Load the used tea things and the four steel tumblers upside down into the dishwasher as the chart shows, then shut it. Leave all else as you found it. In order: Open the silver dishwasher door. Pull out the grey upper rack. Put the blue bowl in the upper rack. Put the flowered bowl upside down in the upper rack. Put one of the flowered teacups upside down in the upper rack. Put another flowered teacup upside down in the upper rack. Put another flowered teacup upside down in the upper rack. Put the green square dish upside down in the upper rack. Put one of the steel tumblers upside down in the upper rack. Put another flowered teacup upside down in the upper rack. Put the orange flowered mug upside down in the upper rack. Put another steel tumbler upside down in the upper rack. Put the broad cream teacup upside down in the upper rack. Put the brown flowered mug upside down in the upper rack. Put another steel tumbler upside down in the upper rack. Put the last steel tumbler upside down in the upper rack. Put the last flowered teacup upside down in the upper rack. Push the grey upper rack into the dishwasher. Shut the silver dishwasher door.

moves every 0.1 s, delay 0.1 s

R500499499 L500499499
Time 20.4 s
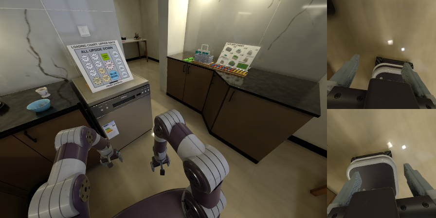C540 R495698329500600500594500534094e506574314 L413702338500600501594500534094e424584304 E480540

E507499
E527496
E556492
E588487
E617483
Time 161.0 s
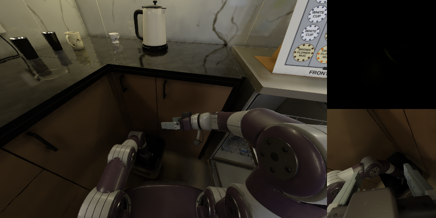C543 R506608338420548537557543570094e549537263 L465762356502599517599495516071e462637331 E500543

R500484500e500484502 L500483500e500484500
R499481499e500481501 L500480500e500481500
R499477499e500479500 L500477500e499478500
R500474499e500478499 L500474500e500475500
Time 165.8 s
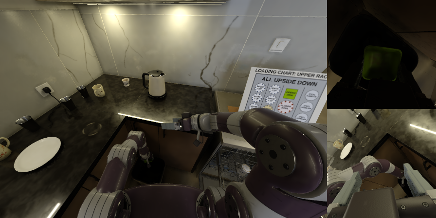C543 R507610337419548535557547568094e549538264 L466759356503598519599494515071e462635331 E500543

R508509494481503509500 L527436504511510487500
R507509494480504509500 L533435507514512484500
R507509494481504508500 L535436505514512483500
R508508493481503509500 L534435503515512482500
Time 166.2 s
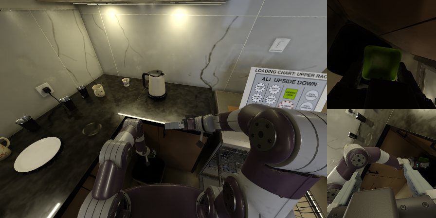C543 R510614336415546526552570549094e551539272 L475733357520593532598478501071e462611332 E500543

R508508493481503509500 L534434501515513482500
R507508494481503509500 L533434499515513482500
R507507494481503509500 L531433496515513483500
R508507495481503510500 L529433492515512483500
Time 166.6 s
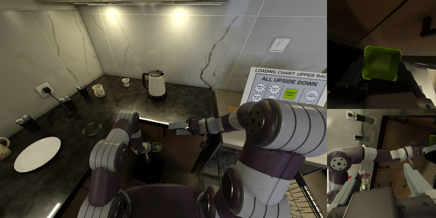C543 R513617333410541518544586524094e554541280 L489706357547577544588459478071e461593328 E500543

R508507495481502510500 L529433489516512483500
R509507496481502510500 L527432485516513482500
R509507496481503510500 L525431482516513482500
R509506497482503510500 L522431479516513483500
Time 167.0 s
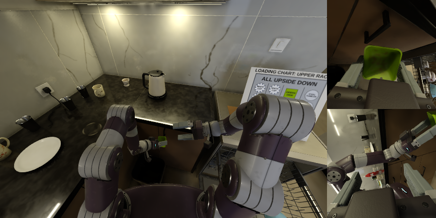C543 R516620332406533511533594500094e560546290 L499682354567556549574449457071e459579321 E500543

R510506497482502511500 L520431476517513483500
R512506498482502511500e510510514 L518431472517513483500e495477485
R512506500482502511500e519520520 L515432470516513483500
R512506500483502511500e519520521 L511436469515512484500
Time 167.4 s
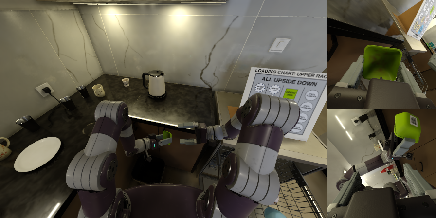C543 R521623331402519508516594470094e566552297 L509650343586525544550448431071e457567313 E500543

R512506501485502510500e518519518 L507445472513511486500
R507503500491501506500e511513509 L503466481509507491500
R502500499e504505503 L501486492504503495500
Re501501501
